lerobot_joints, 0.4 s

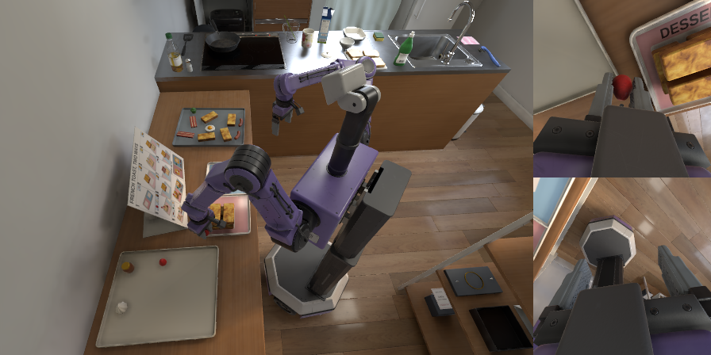R joints 151 52 54 123 -20 -105 91, 379 -191 278, 0 0 -100, 0 -100 0, 94. L joints 161 6 -16 129 8 -35 -3, 379 345 105, 0 1 -100, 7 -100 -1, 26. Torso joints 668. Base. Camera -46 565 1044, 33 -50 -80, -82 -57 2
{"right_j1.pos": 150.9, "right_j2.pos": 52.5, "right_j3.pos": 54.4, "right_j4.pos": 122.7, "right_j5.pos": -19.9, "right_j6.pos": -105.4, "right_j7.pos": 91.0, "right_grip.pos": 100, "left_j1.pos": 160.8, "left_j2.pos": 5.8, "left_j3.pos": -16.3, "left_j4.pos": 129.2, "left_j5.pos": 7.6, "left_j6.pos": -35.3, "left_j7.pos": -2.9, "left_grip.pos": 28, "t1.pos": 668.5, "forward.pos": 0.0, "left.pos": 0.0, "turn_left.pos": 0.0}

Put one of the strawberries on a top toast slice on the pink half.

{"right_j1.pos": 150.9, "right_j2.pos": 52.4, "right_j3.pos": 54.4, "right_j4.pos": 122.7, "right_j5.pos": -19.9, "right_j6.pos": -105.3, "right_j7.pos": 91.0, "right_grip.pos": 100, "left_j1.pos": 159.7, "left_j2.pos": -1.8, "left_j3.pos": -5.1, "left_j4.pos": 125.6, "left_j5.pos": 16.0, "left_j6.pos": -40.0, "left_j7.pos": 9.9, "left_grip.pos": 26, "t1.pos": 668.4, "forward.pos": 0.0, "left.pos": 0.0, "turn_left.pos": 0.0}
